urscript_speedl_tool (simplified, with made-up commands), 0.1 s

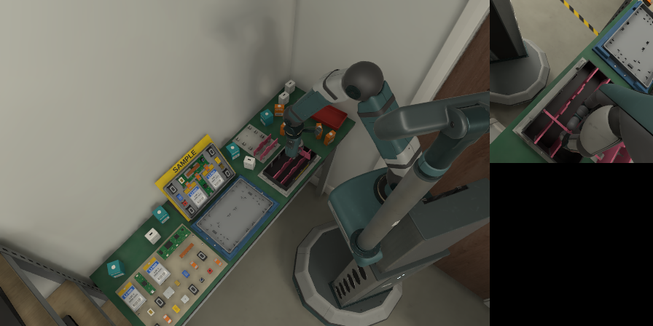R 168 1238 748, 43 80 42, -49 60 -63, 0, tips 15 42 121, 19 53 108, 7 44 75. Base. Camera 2134, -4 87 49, 100 5 0

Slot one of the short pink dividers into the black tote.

speedl(in_tool([0.001, 0.013, 0.018, -0.03, -0.06, 0.12]), a=5)
rq_move(255)
set_thumb([0.000, 0.000, 0.000])
set_index([0.000, 0.000, 0.000])
set_middle([0.000, 0.000, 0.000])
set_base([0.000, 0.000, 0.00])
